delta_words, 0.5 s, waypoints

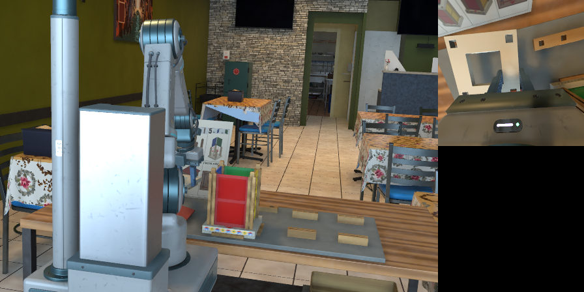R -85 407 1601, 9 96 25, 94 0 -35, 35. Base. Camera 504, 1 17 98, 100 -5 0

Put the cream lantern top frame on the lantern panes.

R right 12 up 120 near 13 ccw 3 close 7 B500500500
